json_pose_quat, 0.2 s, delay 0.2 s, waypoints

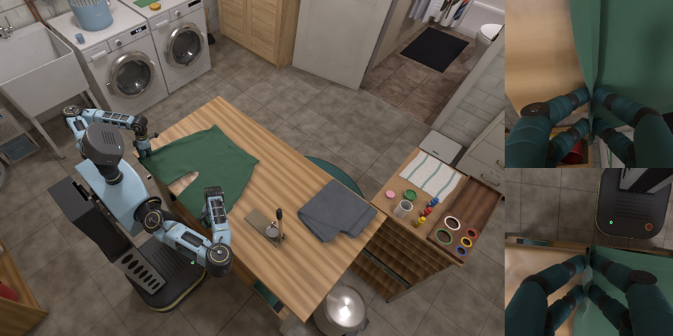R 267 -262 29, -19 0 -98, -12 99 2, 0, tips 19 -8 132, 19 8 133, -19 5 132, -19 -10 133. L 271 295 30, -20 0 -98, -12 -99 2, 0, tips 19 10 131, 19 -5 131, -19 -5 130, -19 10 131. Base. Camera -21 -810 1334, 41 40 -82, 70 -71 1
{"right": {"position": [0.267, -0.262, 0.029], "rotation": [0.095, 0.063, -0.993, -0.006], "gripper": 0.000, "thumb": [0.019, -0.008, 0.132], "index": [0.019, 0.008, 0.133], "middle": [-0.019, 0.005, 0.132], "ring": [-0.019, -0.010, 0.133]}, "left": {"position": [0.271, 0.295, 0.030], "rotation": [0.006, 0.993, -0.059, -0.098], "gripper": 0.000, "thumb": [0.019, 0.010, 0.131], "index": [0.019, -0.005, 0.131], "middle": [-0.019, -0.005, 0.130], "ring": [-0.019, 0.010, 0.131]}, "base": [0.000, 0.000, 0.000]}

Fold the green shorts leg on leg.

{"right": {"position": [0.263, -0.262, 0.029], "rotation": [0.099, 0.063, -0.993, -0.006], "thumb": [0.019, 0.021, 0.114], "index": [0.019, -0.033, 0.102], "middle": [-0.019, -0.034, 0.102], "ring": [-0.019, 0.029, 0.104]}, "left": {"position": [0.266, 0.296, 0.030], "rotation": [0.006, 0.993, -0.058, -0.103], "thumb": [0.019, -0.015, 0.116], "index": [0.019, 0.029, 0.105], "middle": [-0.019, 0.029, 0.106], "ring": [-0.019, -0.026, 0.106]}, "base": [0.000, 0.000, -0.001]}
